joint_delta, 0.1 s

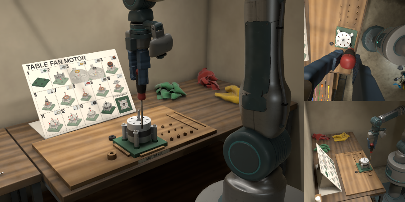R joints -12 -3 108 0 74 -76, 415 82 273, 0 0 -100, -100 4 0, 31. Torso joints 52. Base. Camera -441 611 579, 78 -51 -35, -56 -83 -2

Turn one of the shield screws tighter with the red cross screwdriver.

R481535463502506356491 B500500500
